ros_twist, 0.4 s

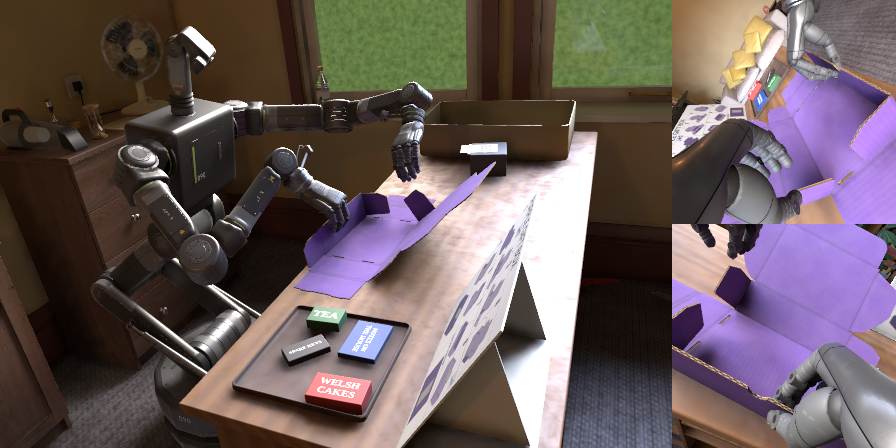R 519 -22 832, 5 26 -97, 100 -4 4, 0, tips 16 33 123, 20 45 124, 6 46 122, -12 46 120, -28 49 110. L 661 141 909, 24 -19 -95, 17 97 -16, 27, tips 16 -28 123, 21 -70 125, 4 -72 125, -12 -71 122, -27 -73 109. Base. Camera 1109 -1166 1446, -42 80 -43, 90 41 -12

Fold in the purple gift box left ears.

right_twist: {linear: {x: 0.000, y: 0.000, z: 0.000}, angular: {x: 0.00, y: 0.00, z: 0.00}}
right_gripper: {position: 0.000}
right_thumb: {thumb_x: 0.000, thumb_y: 0.000, thumb_z: 0.000}
right_index: {index_x: 0.000, index_y: 0.000, index_z: 0.000}
right_middle: {middle_x: 0.000, middle_y: 0.000, middle_z: 0.000}
right_ring: {ring_x: 0.000, ring_y: 0.000, ring_z: 0.000}
right_little: {little_x: 0.000, little_y: 0.000, little_z: 0.000}
left_twist: {linear: {x: 0.040, y: -0.027, z: -0.125}, angular: {x: -0.03, y: -0.03, z: -0.03}}
left_gripper: {position: 0.007}
left_thumb: {thumb_x: 0.004, thumb_y: -0.061, thumb_z: -0.018}
left_index: {index_x: -0.003, index_y: 0.029, index_z: -0.008}
left_middle: {middle_x: 0.000, middle_y: 0.011, middle_z: -0.006}
left_ring: {ring_x: 0.000, ring_y: 0.004, ring_z: 0.000}
left_little: {little_x: 0.000, little_y: 0.003, little_z: 0.000}
cmd_vel: {linear: {x: 0.000, y: 0.000}, angular: {z: 0.000}}
